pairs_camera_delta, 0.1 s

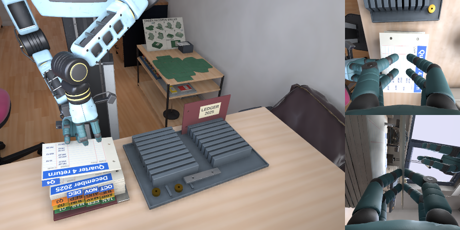R -315 86 801, 36 51 -79, 17 -86 -48, 0, tips 18 -6 131, 19 7 131, -19 7 131, -19 -6 130. L -236 62 730, 2 79 62, 38 57 -73, 15, tips 19 16 131, 19 -15 131, -19 -16 131, -19 16 131. Base. Camera 1438, 6 -81 -59

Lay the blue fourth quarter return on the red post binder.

R: position x=+8 y=+4 z=+7 rotation rx=+0.7 ry=+0.3 rz=+0.5 thumb thumb_x=+0 thumb_y=+26 thumb_z=-16 index index_x=+0 index_y=-36 index_z=-28 middle middle_x=+0 middle_y=-37 middle_z=-29 ring ring_x=+0 ring_y=+34 ring_z=-26 | L: position x=+0 y=+0 z=+0 grip=+1 index index_x=+0 index_y=+0 index_z=+0 middle middle_x=+0 middle_y=+0 middle_z=+0 ring ring_x=+0 ring_y=+0 ring_z=+0 | base forward=+0 left=+0 turn_left=+0.0
